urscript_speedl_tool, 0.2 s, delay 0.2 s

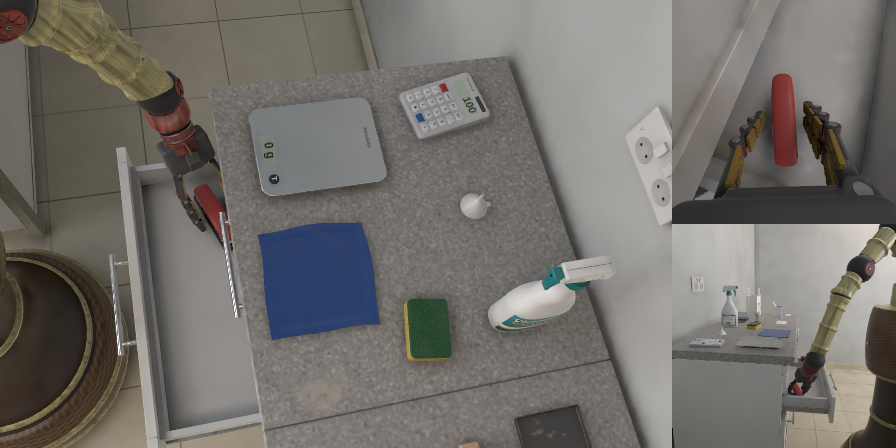R -90 1269 516, 35 81 -47, -85 6 -53, 63. Camera 1315, 12 92 36, 99 -12 0

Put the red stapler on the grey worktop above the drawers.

speedl(in_tool([-0.001, 0.001, 0.000, 0.00, -0.02, 0.01]), a=5)
rq_move(133)
